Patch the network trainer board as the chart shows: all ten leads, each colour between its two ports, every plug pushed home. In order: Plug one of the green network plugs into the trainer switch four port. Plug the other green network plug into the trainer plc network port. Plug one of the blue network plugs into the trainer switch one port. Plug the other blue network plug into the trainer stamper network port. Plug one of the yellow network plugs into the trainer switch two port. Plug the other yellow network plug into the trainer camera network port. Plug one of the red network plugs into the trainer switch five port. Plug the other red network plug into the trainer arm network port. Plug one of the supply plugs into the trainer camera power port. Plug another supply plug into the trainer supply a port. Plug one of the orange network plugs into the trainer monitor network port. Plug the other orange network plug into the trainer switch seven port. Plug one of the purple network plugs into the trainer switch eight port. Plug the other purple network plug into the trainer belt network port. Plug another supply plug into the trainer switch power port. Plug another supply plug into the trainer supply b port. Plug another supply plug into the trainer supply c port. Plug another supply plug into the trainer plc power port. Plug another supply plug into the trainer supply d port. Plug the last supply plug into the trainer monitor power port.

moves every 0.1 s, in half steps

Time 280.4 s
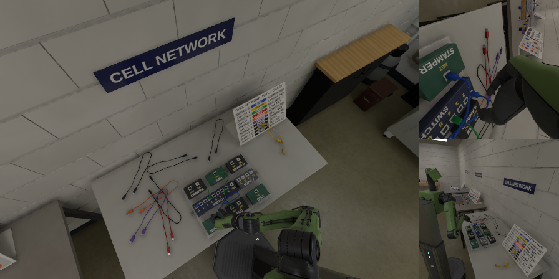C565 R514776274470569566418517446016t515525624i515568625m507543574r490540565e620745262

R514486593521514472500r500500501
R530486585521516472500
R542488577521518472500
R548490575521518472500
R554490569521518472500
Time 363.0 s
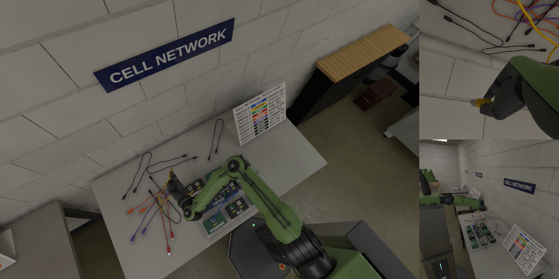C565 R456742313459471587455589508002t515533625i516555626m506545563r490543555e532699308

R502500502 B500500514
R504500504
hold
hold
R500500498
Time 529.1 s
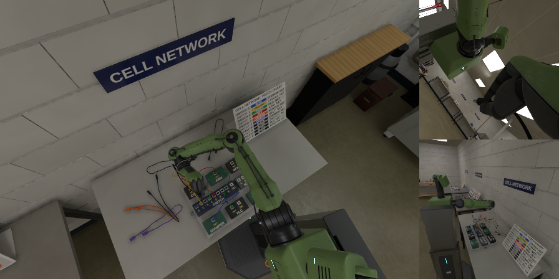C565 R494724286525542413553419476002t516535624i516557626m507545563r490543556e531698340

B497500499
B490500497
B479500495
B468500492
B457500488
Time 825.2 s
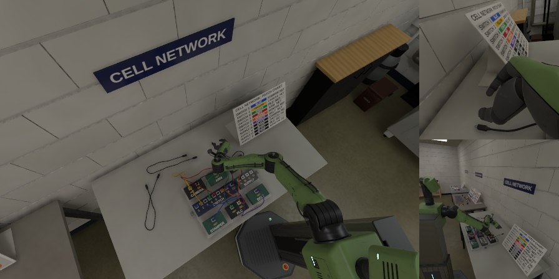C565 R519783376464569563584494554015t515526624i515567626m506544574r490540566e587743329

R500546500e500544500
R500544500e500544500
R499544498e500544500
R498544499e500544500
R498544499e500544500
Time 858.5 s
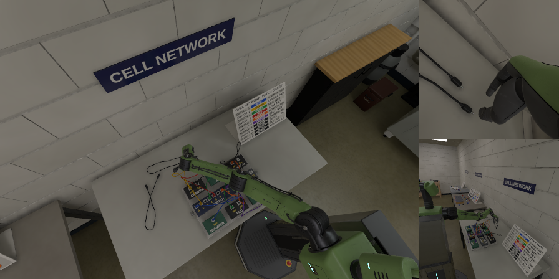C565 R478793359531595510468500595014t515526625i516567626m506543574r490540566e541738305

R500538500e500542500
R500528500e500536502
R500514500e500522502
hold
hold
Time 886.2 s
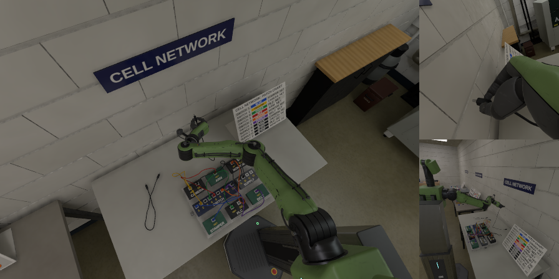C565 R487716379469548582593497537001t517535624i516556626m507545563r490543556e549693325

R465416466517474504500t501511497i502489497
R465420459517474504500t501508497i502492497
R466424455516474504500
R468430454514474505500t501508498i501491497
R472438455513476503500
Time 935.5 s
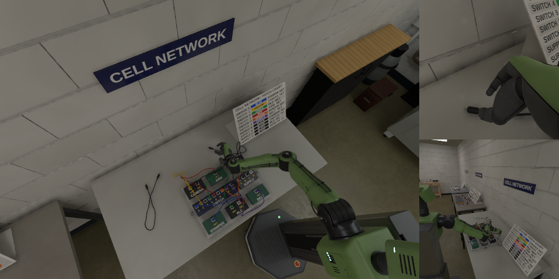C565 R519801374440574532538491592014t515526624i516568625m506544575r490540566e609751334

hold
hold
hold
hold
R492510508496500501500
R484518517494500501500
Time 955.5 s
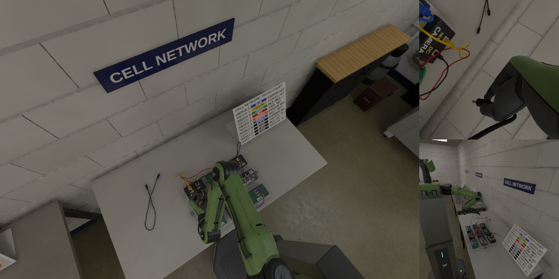C565 R498752296531526591408531522002t516533624i516556626m507545564r490542557e520681299

R581530470475524510500
R577530473479528510500
R571528477483530510500
R564528482485530511500
R562526486489530513500
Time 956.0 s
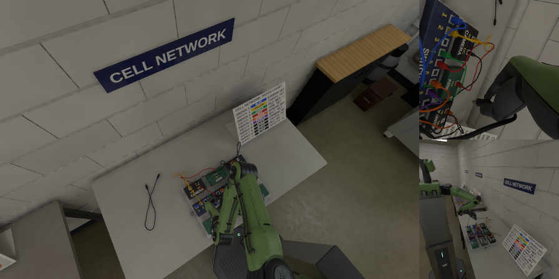C565 R518761289548546575412528540002t516533624i516556626m507545564r490542557e537687299

R557526491493532513500
R551528495497534514500
R546528498498534516500
R544528500500532516500
R540528502503530514500
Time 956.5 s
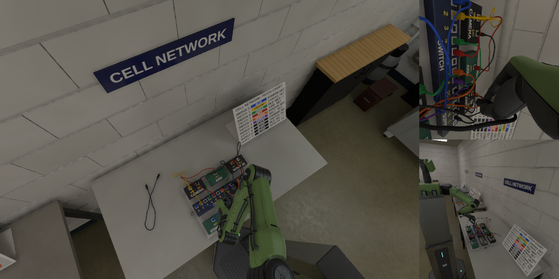C565 R533769288561556556425517564002t516533624i516556626m507545564r490542557e551693297

R538528502505530515500
R538528502506532517500
R538528502506532517500
R536530500506530517500
R534532499507528515500
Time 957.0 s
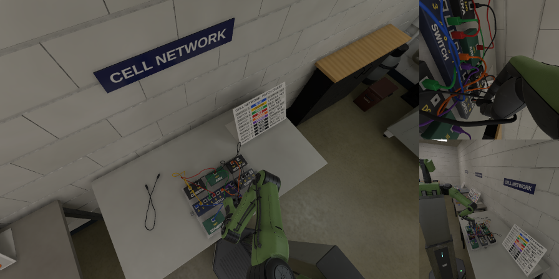C565 R543777287566563541445503584002t516533624i516556626m507545564r490542557e561699292

R524536500507524511500
R514540501505518507500
R504536500502512502500
R500526498500506500500
R500514500
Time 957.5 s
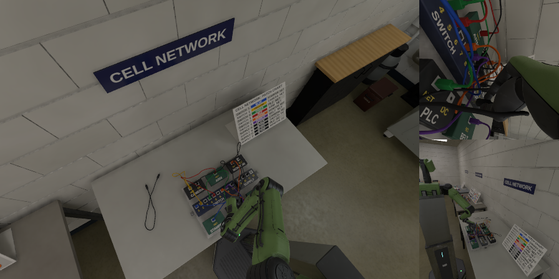C565 R547786287568565533459497591002t516533624i516556626m507545564r490542557e565706287

hold
R500500500500500500500
hold
R500500500
R502510500502504500500
R502522500502508500500
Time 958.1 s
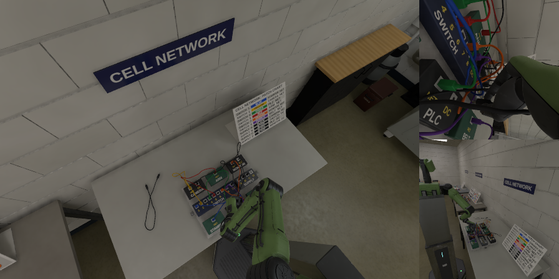C565 R547788287569565533460496592002t515533624i516556626m507545564r490542557e565707286

R500530500502508500500
R500530500502508500500
R500526500
R500520500500504500500
R500510500
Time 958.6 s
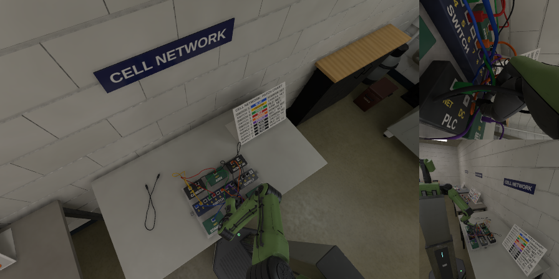C565 R547795287571564529466495594002t515533624i516556626m507545564r490542557e564713282

hold
hold
R500504502498500504500
R502508502497500506500
R502508502
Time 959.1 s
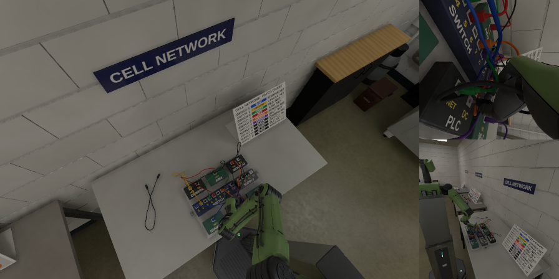C565 R547796288569566528466495594002t515533624i516556626m507545564r490542557e565712282

R502508500
R500506500
R500504500500500500500
R500504498
R500504496500502500500t501508498
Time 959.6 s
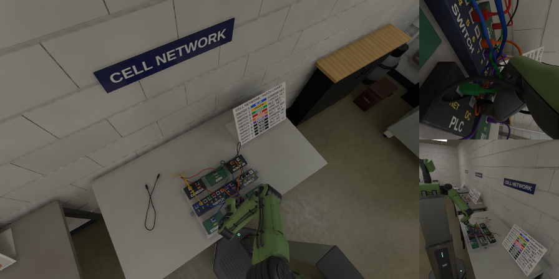C565 R548798288569567528467496594002t515534624i516556626m507545564r490542557e565713281

Rt501510497i502489496r500501499
Rt501511497i502488496m500500499
Rt502513496i503486494
Rt502515496i503484494
Rt502516495i503483493
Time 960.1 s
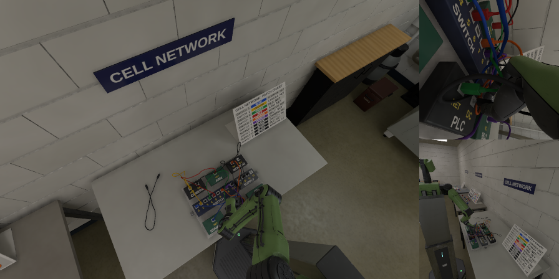C565 R548798287569567527467495594001t515534624i517556625m507545563r490543556e565713281

hold
R500502498t503526489i504473486
R500504496t504532485i506467482
R501506494500502500500i506466481
R503508494t505532485
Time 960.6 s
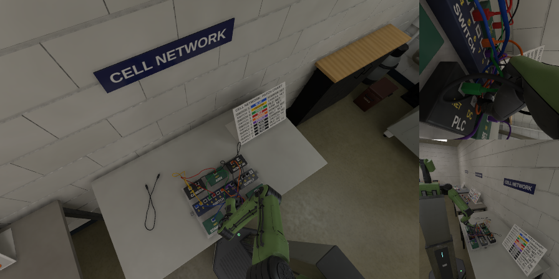C565 R548798287570566527468495595000t514536623i516556626m507545563r490543556e565714280

R502510496498502502500
R502512496t505532484
R502512496498502500500
R502512496
R502512496
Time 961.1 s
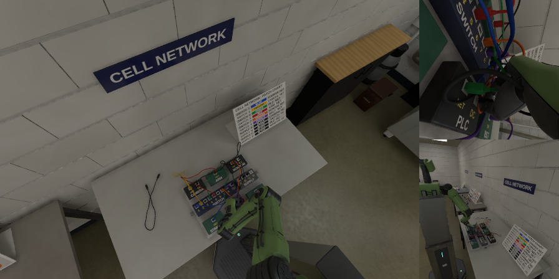C565 R548799287570566526469495595000t513538623i516558626m507545563r490543556e564715279

R502512498i508463480
hold
R504510498
R504510498
hold
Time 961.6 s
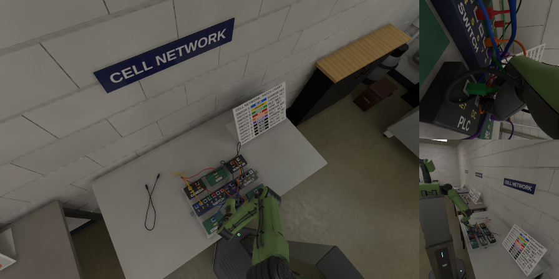C565 R548800287570566526469495595000t511539622i516559626m507545563r490543556e564715279

hold
hold
R502510496
hold
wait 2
R504510496
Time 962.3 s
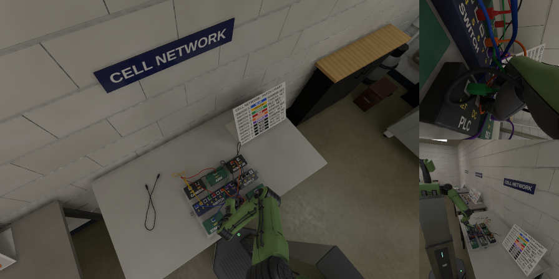C565 R547800287570566526469495595000t511539622i515559627m507545563r490543556e564715279

R505510494
hold
hold
R503510494498502502500
R503512494
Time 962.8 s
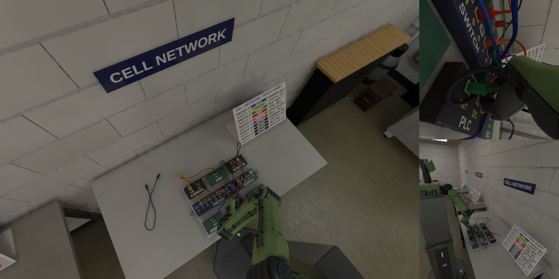C565 R547800286570566526470495595000t511540622i515559627m507545563r490543556e564716279

hold
R505508494496500500500
hold
hold
R502502496498500500500
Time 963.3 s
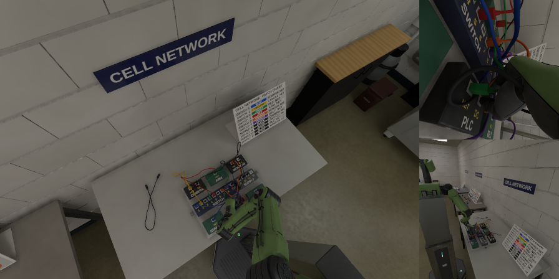C565 R547801286570567525470495595000t511540622i515560627m507545563r490543556e564716279

R500498500498498500500
R500496500
hold
R500500498
R500502496
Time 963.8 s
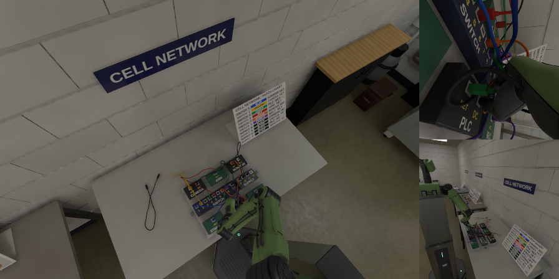C565 R547801287570567526469496595000t512539622i516558627m507545563r490543556e564715279

Rt506528488i507464482
R500500498t506526489i507464482
Rt505519493i505473488m500500502r500499502
R502500498t504504498i502490495m500499504r500499505
Rt503494501i500503498m500497508r500497509
Rt502493501i499505499m500499508
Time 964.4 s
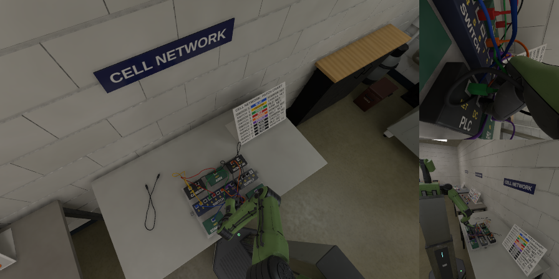C565 R547801287570567526469496595001t514536623i516560626m507543567r490541561e564715279

Rt502493501i499505499m500500506r500499505
Ri499504500m500501503
Rt500499500m499500502
R500500500
Rm500500501
hold
Ri499500500
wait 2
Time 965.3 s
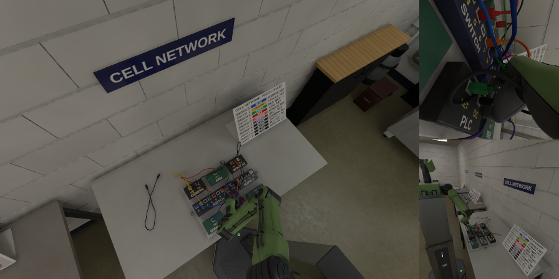C565 R547801286570567526469496595009t515530624i515564625m507543574r490540566e564715279

R492490497502500502500i500499500
R484480496504498504500
R480468496505498509500
R480458498507500515500
R478450502508500525500t500505499i500495499m500500499r500500499
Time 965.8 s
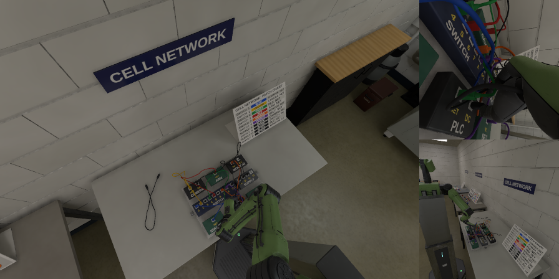C565 R543794286565571528469490595008t515530624i515563625m507543574r490540566e563712282

R477444508511502531500t501509498i502491498m500500497r500500497
R475444514513504535500t501510497i502491497
R474450520513504535500t499496501i499504501m500500501r500500501
R474456520511502531500
R479462514507502527500
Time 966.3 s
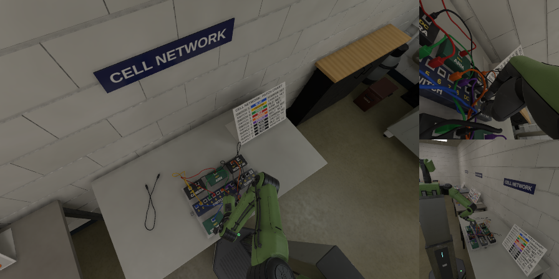C565 R536781290541584535477472593004t515533624i516561625m507543574r490540565e559700292

R487478507505502515500t500497501
hold
R498500500500500500500
R500500500
R498498502500500502500
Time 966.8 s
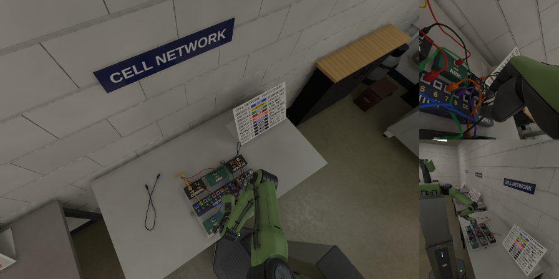C565 R534778291535586537480469593008t515530625i515562625m507543574r490540566e558698294

R485490505503498506500
R469480507505496513500
R451472507504494520500
R437464506505492527500
R425460507505490531500
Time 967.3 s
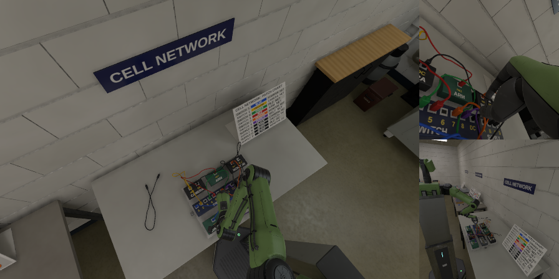C565 R521771293517589542481461590008t515530625i515562625m507543574r490540566e550693297

R417460508507490533500t500497500i500504500
R411464509507490533500t500496500i500505500
R407466509507490533500
R405466511509490533500
R404466513509492531500
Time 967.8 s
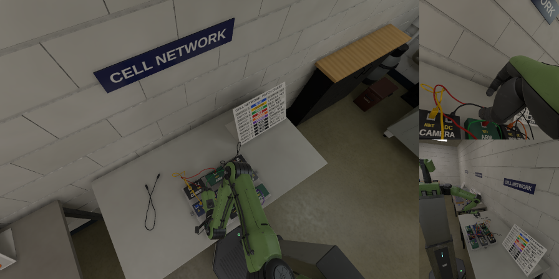C565 R495762295485586548486450586014t515526625i515567625m507543574r490540566e530685299

R406466515511494531500
R408464515511494529500
R408462513511496529500
R408462515509498531500
R408458515509500531500
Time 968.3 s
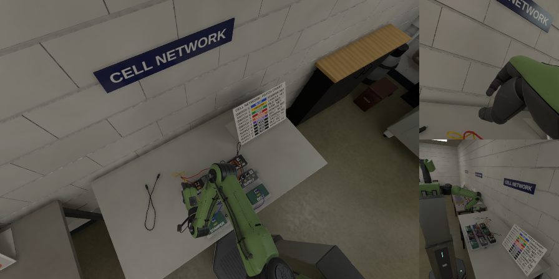C565 R468751300461574555500440580014t515526625i515567625m507543574r490540566e515681297

R410456517509502531500
R414454520509508531500
R418452520505512533500
R426456519501516532500
R434464518497518530500
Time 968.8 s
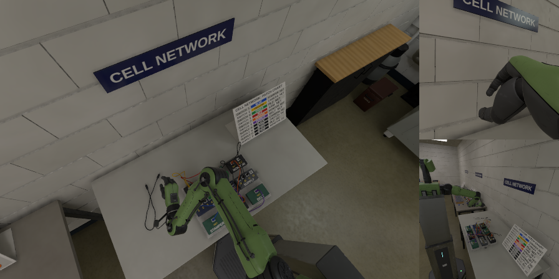C565 R445739305448558563526440576014t515526625i515567625m507543574r490540566e507682293

R444472517491520527500
R452480513489522527500
R461486512486524525500
R465490511486524523500
R467492507484524521500
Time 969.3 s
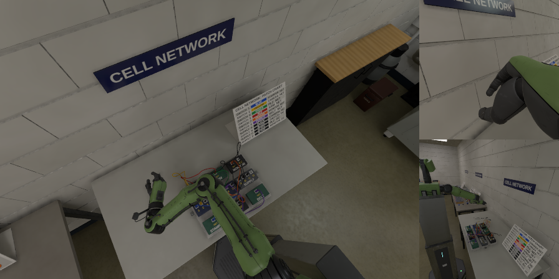C565 R433735309450554568555459573014t515526625i515567625m507543574r490540566e503691288

R469494505484524521500
R471494505484526521500
R473496505484526521500
R475496506484526519500
R478496504482526516500
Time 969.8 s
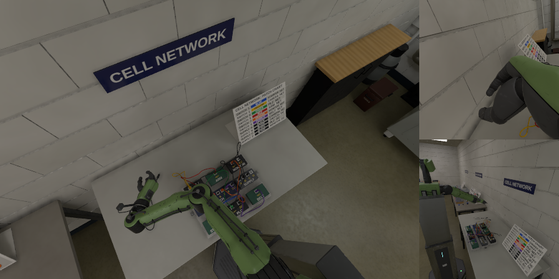C565 R426733311458557571577482561014t515526625i515567625m507543574r490540566e496699279

R480498500482526516500
R482498498484524517500
R490498499489516509500
hold
hold
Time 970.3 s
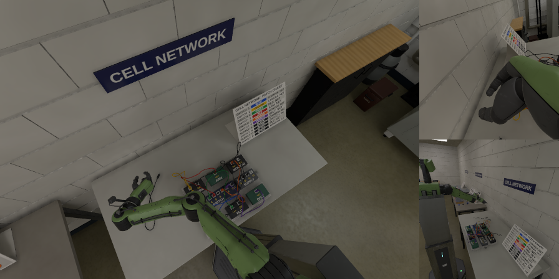C565 R423733311463560571587494549014t515526625i515567625m507543574r490540566e489700272

hold
B505500500
B517500500
B530500500
R491502493 B536500501
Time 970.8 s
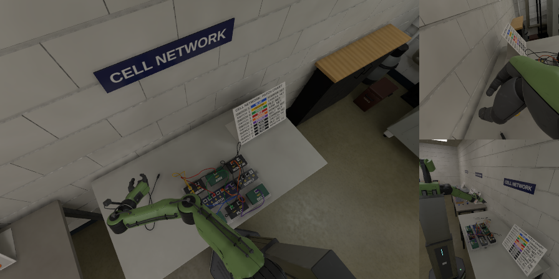C565 R417733307463560571587495550014t515526625i515567625m507543574r490540566e484700269

B531500501
B517500501
R510496505500500502500
R517494510
hold
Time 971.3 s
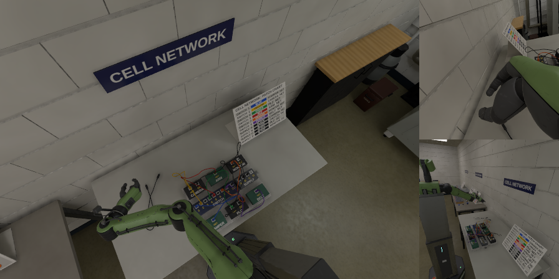C565 R411733303463560571587495550014t515526625i515567625m507543574r490540566e477700264

hold
hold
hold
hold
hold
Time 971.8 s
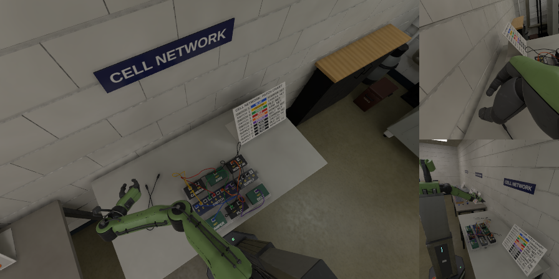C565 R410733302463560571587495550014t515526625i515567625m507543574r490540566e477700264

R504500500
R498506498e500506500
R496516498e500516500
R498524500e500524500
R502530500e500532500
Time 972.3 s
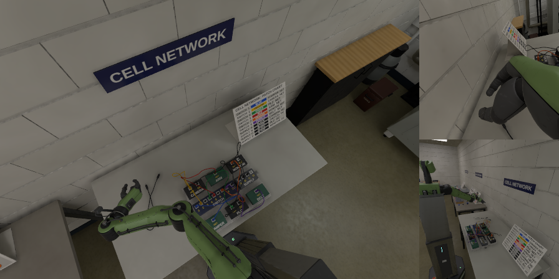C565 R410737302463560571587495550014t515526625i515567625m507543574r490540566e477703264

R502538500e500538500
R500546500e500544500
R498552498e500548498
R498552498e502548498
R500550500e500546498
